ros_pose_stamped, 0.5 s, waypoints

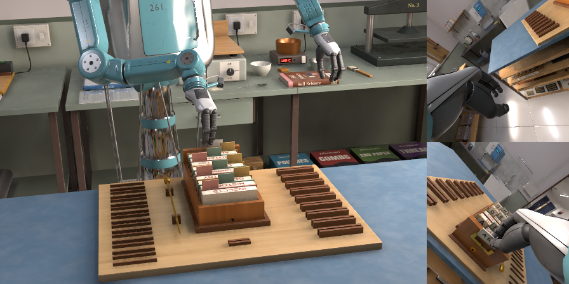R 544 -152 127, 18 -13 -98, 93 -31 21, 0, tips 16 41 124, 21 54 125, 5 53 124. L 423 401 181, 0 0 -100, -100 0 0, 29, tips 15 -25 124, 21 -69 125, 4 -69 125. Base. Camera 1792 -977 690, -77 52 -36, 57 82 -3
right_pose: {position: {x: 0.5443, y: -0.1521, z: 0.1269}, orientation: {x: 0.810, y: 0.576, z: 0.034, w: 0.104}}
right_gripper: {position: 0.0000}
right_thumb: {thumb_x: 0.0162, thumb_y: 0.0412, thumb_z: 0.1237}
right_index: {index_x: 0.0215, index_y: 0.0538, index_z: 0.1245}
right_middle: {middle_x: 0.0047, middle_y: 0.0526, middle_z: 0.1239}
left_pose: {position: {x: 0.4231, y: 0.4012, z: 0.1808}, orientation: {x: -0.708, y: 0.706, z: -0.002, w: 0.002}}
left_gripper: {position: 0.0294}
left_thumb: {thumb_x: 0.0154, thumb_y: -0.0247, thumb_z: 0.1242}
left_index: {index_x: 0.0214, index_y: -0.0692, index_z: 0.1249}
left_middle: {middle_x: 0.0044, middle_y: -0.0690, middle_z: 0.1251}
base: {forward: 0.0000, left: 0.0000, turn_left: 0.000}

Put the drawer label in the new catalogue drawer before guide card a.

right_pose: {position: {x: 0.5442, y: -0.1564, z: 0.1231}, orientation: {x: 0.813, y: 0.578, z: 0.056, w: 0.042}}
right_gripper: {position: 0.0001}
right_thumb: {thumb_x: 0.0167, thumb_y: 0.0538, thumb_z: 0.1189}
right_index: {index_x: 0.0208, index_y: 0.0473, index_z: 0.1221}
right_middle: {middle_x: 0.0049, middle_y: 0.0472, middle_z: 0.1212}
left_pose: {position: {x: 0.4232, y: 0.4012, z: 0.1807}, orientation: {x: -0.708, y: 0.706, z: -0.002, w: 0.002}}
left_thumb: {thumb_x: 0.0154, thumb_y: -0.0246, thumb_z: 0.1242}
left_middle: {middle_x: 0.0044, middle_y: -0.0685, middle_z: 0.1251}
base: {forward: 0.0001, left: -0.0001, turn_left: 0.000}
